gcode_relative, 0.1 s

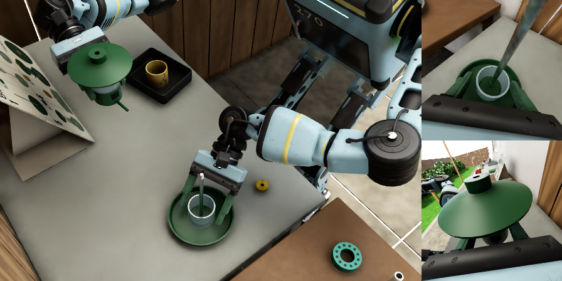R 677 -139 249, 7 95 -31, 100 -8 0, 59. L 647 121 38, 74 24 -64, 30 -95 -1, 82. Camera 948 444 889, -42 -42 -80, -73 68 2

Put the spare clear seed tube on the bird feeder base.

T1 G91 G1 X0.0 Y0.0 Z0.0 A0.0 B0.0 C0.0 S43.7
T2 G91 G1 X-5.6 Y-2.2 Z4.9
